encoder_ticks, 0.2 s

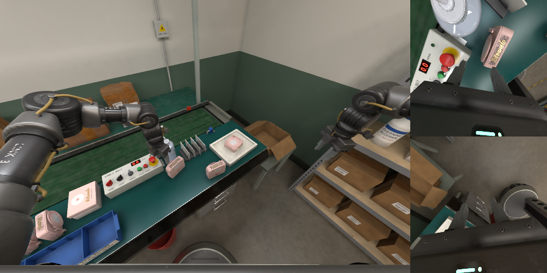R joints 106 59 -120 81 -75 11 20, 514 -538 242, 0 0 -100, -100 -4 0, 50. L joints 91 25 -115 87 -65 2 121, 553 224 140, -1 0 -100, -53 -85 0, 56. Torso joints 797. Base. Head 0 46. Camera 131 0 744, 70 0 -72, 0 -100 0
3259,2716,679,2974,1192,2170,2273,50,3080,2332,737,3043,1305,2070,3421,56,797,0,0,2048,2047,2569

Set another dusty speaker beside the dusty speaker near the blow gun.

3264,2717,680,2976,1186,2172,2273,50,3075,2266,719,3004,1325,2081,3395,56,793,0,0,2048,2047,2569
